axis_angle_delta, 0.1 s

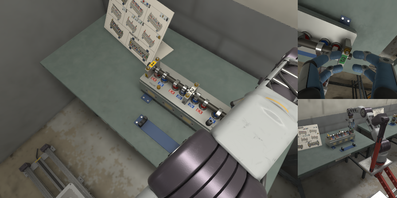R 913 -128 1063, -18 -7 -98, 39 -92 0, 23, tips 19 -19 131, 18 20 131, -18 19 130, -18 -19 130. Base. Camera 558 0 1639, 31 29 -91, 65 -76 -1

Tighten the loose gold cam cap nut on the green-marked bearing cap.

position: 0.7 -0.8 0.1; rotation: -0.02 0.00 1.00 30.5; gripper: 2.3; thumb: 0.0 0.0 0.0; index: 0.0 0.0 0.0; middle: 0.0 -0.1 0.0; ring: 0.0 0.0 0.0
base: 0.0 0.0 0.0
